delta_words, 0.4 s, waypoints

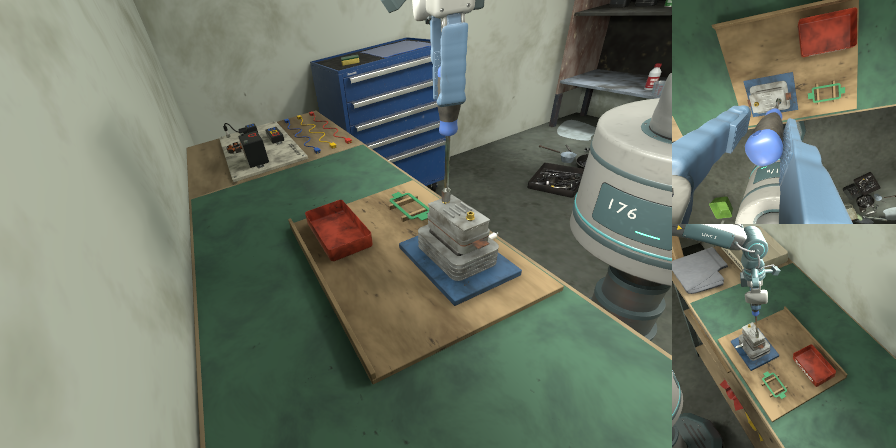R 141 154 529, 1 100 0, 8 0 100, 42. Base. Camera 1317, -9 57 82, 99 16 0

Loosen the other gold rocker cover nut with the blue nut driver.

R right 2 away 1 cw 5 open 1
